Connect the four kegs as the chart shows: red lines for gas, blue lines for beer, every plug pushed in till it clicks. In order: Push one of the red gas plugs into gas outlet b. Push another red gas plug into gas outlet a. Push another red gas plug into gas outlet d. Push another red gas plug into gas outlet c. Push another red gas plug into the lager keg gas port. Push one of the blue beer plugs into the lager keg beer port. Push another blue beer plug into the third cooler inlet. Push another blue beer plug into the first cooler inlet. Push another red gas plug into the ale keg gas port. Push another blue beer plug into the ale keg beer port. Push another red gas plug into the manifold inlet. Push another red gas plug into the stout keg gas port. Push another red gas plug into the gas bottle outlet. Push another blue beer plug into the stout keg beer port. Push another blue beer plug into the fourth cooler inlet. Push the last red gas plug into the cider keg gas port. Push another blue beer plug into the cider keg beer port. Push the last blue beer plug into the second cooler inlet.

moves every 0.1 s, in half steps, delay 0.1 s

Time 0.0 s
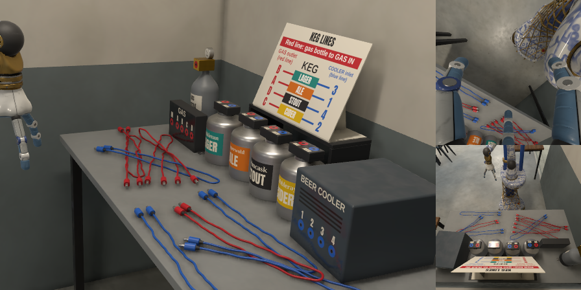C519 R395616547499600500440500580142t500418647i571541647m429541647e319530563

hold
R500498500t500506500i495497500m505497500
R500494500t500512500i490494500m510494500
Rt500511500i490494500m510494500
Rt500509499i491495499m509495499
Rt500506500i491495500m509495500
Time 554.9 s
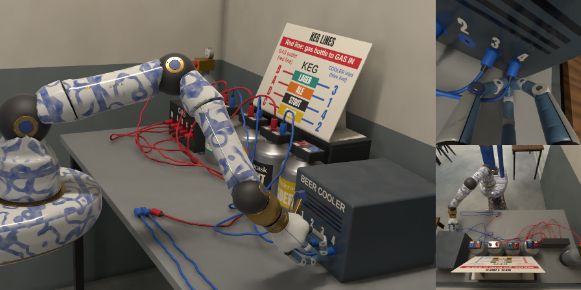C519 R570667539567569529536503407000t500491646i505508644m497502646e484571564

hold
hold
R505494503
R502496502
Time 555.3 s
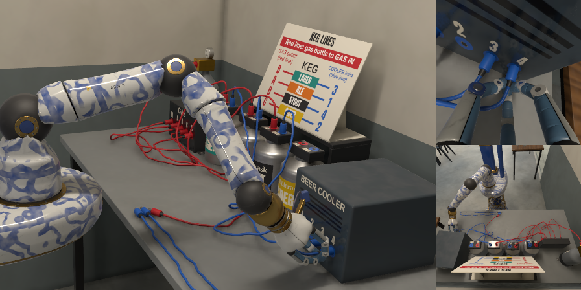C519 R571667539567569528536503407000t500491646i501508643m496500647e484571564

R498496500
R494496499
R494496499
hold
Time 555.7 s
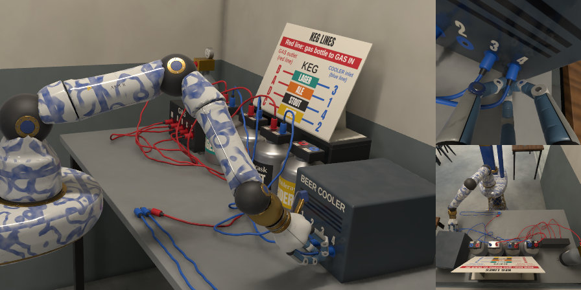C519 R571667539567568529537503407000t500490647i503509644m496500647e484571564

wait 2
Rt500505497i501494499m507498495
Rt500497499i508498501m496504498
Rt500492500i511503503m489509500
Rt500492500i510502502m489508500
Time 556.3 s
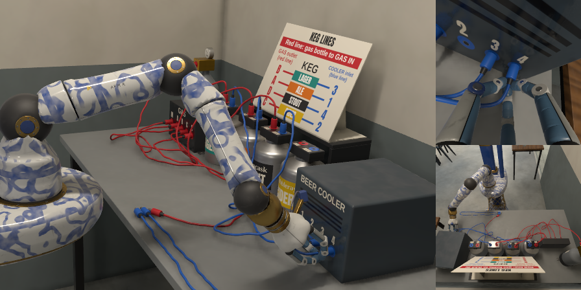C519 R570667539567568529536503407001t500489646i505509644m495501646e484570564

Rt500494500i510502502m491506501
Ri509500502
Rt500499500i508499501
R498498500i506497501
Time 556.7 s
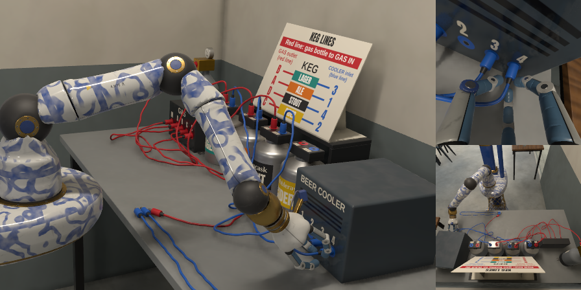C519 R570666539567568529536503407021t500481646i515512646m484509646e484570564

R491488496
R481474492
R462448484i499499500
R442428482498498500500i497500499e470432508
